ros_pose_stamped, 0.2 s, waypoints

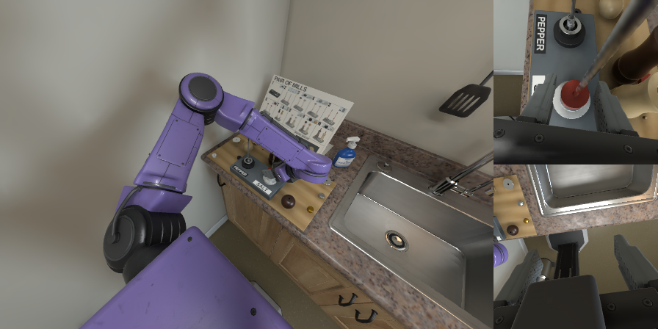R 552 -200 487, 0 0 -100, 0 -100 0, 94. L 480 247 109, 14 68 -72, 98 -20 0, 48. Base. Head 41 49. Camera 109 51 603, 50 43 -75, 66 -75 0
right_pose: {position: {x: 0.5524, y: -0.1996, z: 0.4866}, orientation: {x: 1.000, y: 0.001, z: 0.001, w: 0.000}}
right_gripper: {position: 0.0940}
left_pose: {position: {x: 0.4804, y: 0.2467, z: 0.1090}, orientation: {x: -0.718, y: -0.586, z: -0.291, w: 0.237}}
left_gripper: {position: 0.0483}
base: {forward: 0.0000, left: 0.0000, turn_left: 0.000}
head: {pan: 0.716, tilt: 0.849}

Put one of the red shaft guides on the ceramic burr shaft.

right_pose: {position: {x: 0.5526, y: -0.1996, z: 0.4866}, orientation: {x: 1.000, y: 0.001, z: 0.001, w: 0.000}}
left_pose: {position: {x: 0.4802, y: 0.2472, z: 0.1083}, orientation: {x: -0.718, y: -0.587, z: -0.290, w: 0.237}}
left_gripper: {position: 0.0491}
